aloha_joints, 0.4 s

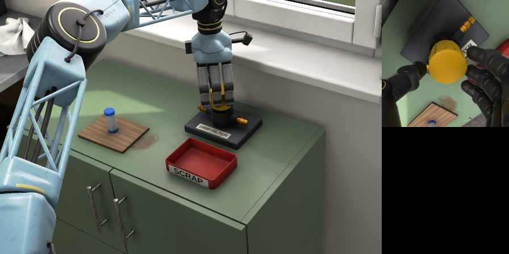R joints -36 73 -53 50 49 78 139, 911 265 920, -5 -4 -100, -77 -63 6, 57, tips 0 -41 176, 30 39 178, 0 40 178, -30 39 178. Torso joints 530. Camera -160 -536 1815, 61 51 -60, 58 -81 -9
[-0.635, 1.278, -0.918, 0.866, 0.863, 1.360, 2.423, 0.37, 0.000, -0.041, 0.176, 0.030, 0.039, 0.178, 0.000, 0.040, 0.178, -0.030, 0.039, 0.178, 0.530]

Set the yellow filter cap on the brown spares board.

[-0.634, 1.278, -0.917, 0.862, 0.860, 1.362, 2.420, 0.28, 0.000, -0.032, 0.176, 0.030, 0.031, 0.178, 0.000, 0.032, 0.178, -0.030, 0.030, 0.178, 0.530]
